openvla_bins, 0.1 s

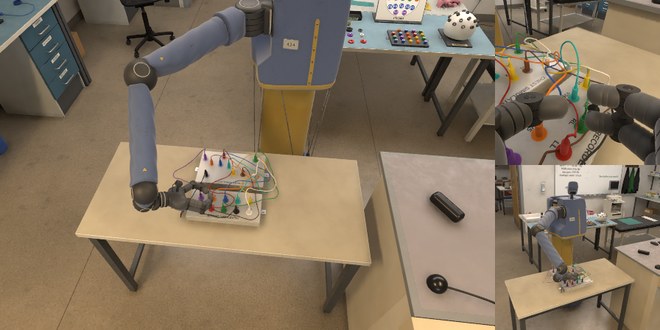R -155 122 1332, 87 -5 50, 41 64 -65, 16, tips 0 -20 159, 15 18 160, -15 19 160. Base. Camera 1249, 0 -64 -77

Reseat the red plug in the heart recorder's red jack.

126 138 140 132 128 129 27 128 128 128 128 128 128 128 128 128 128 128 128
